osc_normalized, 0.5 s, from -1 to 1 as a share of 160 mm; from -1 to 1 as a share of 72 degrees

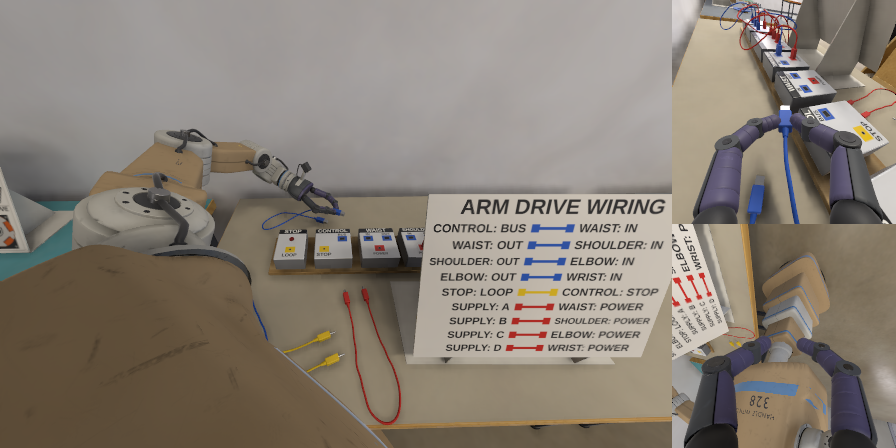R 315 -297 1094, -20 36 -91, -57 -80 -19, 28, tips 0 -23 146, 0 22 146. L 403 465 909, 42 -84 -35, -84 -50 19, 9, tips 0 15 143, 0 -11 143. Base. Head 50 44. Camera 76 65 1340, 46 56 -69, 77 -64 0

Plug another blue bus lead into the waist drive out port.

[0.000, 0.000, 0.000, 0.000, 0.000, 0.000, 0.55, 0.000, 0.000, 0.000, 0.000, 0.000, 0.000, 0.214, -0.376, 0.150, 0.212, 0.027, -0.208, 1.00, 0.000, 0.000, 0.000, 0.000, 0.000, 0.000, 0.000, 0.000, 0.000, 0.000, 0.000]
